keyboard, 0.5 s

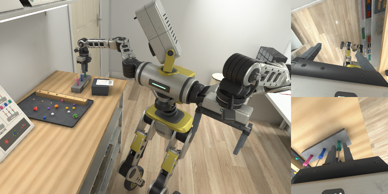R -386 651 1378, 0 100 0, 38 0 93, 23. L 231 368 418, 0 100 0, -81 0 58, 110. Base. Camera 742, 5 52 85, 99 -10 0

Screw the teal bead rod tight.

R> x13
